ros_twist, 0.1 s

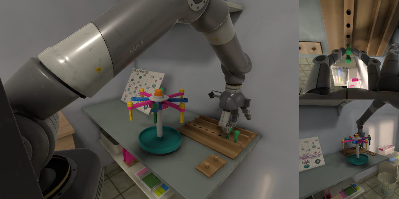R 389 -601 86, 3 -5 -100, 53 -84 6, 17, tips 0 -22 176, 30 121 160, 0 19 178, -30 125 157. Base. Camera -177 -198 444, 94 -9 -33, -11 -99 -4

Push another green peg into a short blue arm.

twist: {linear: {x: 0.000, y: 0.000, z: 0.000}, angular: {x: 0.00, y: 0.00, z: 0.00}}
gripper: {position: 0.000}
thumb: {thumb_x: 0.000, thumb_y: 0.102, thumb_z: -0.059}
index: {index_x: 0.000, index_y: -0.032, index_z: 0.042}
middle: {middle_x: 0.000, middle_y: -0.135, middle_z: -0.089}
ring: {ring_x: 0.000, ring_y: -0.011, ring_z: 0.011}
cmd_vel: {linear: {x: 0.000, y: 0.000}, angular: {z: 0.00}}
